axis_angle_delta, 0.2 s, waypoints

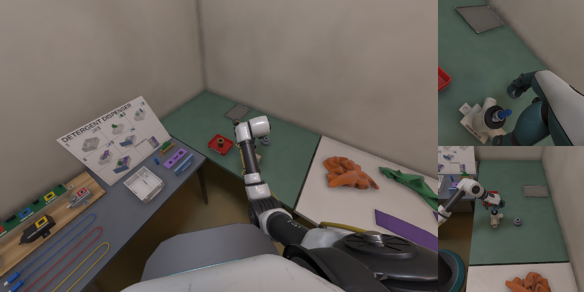R 547 -287 143, 0 0 -100, 84 -55 0, 76, tips 15 1 124, 24 93 125, 7 92 125, -10 40 66, -21 39 59. Base. Camera 70 -16 719, 63 -11 -77, -17 -98 0

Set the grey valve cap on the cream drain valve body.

position: 1.0 -1.5 1.9; rotation: 0.02 0.03 1.00 2.0; gripper: 7.6; thumb: 0.0 0.1 0.0; index: 0.0 0.0 0.0; middle: 0.0 0.0 0.0; ring: 0.0 0.0 0.0; little: 0.0 0.0 0.0
base: 0.0 0.0 0.0
